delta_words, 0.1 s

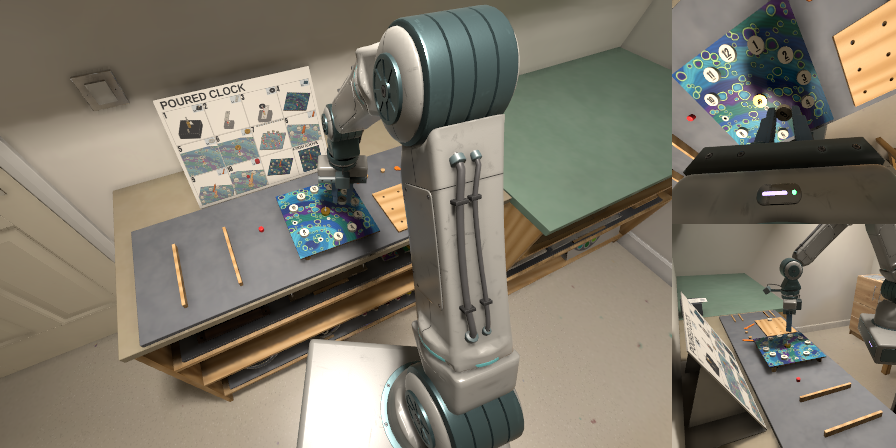R 15 585 517, 1 100 -1, 100 -1 -1, 22. Base. Camera 696, 0 80 59, 100 0 0

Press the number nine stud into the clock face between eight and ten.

R left 52 near 13 cw 9 close 6 B500500500
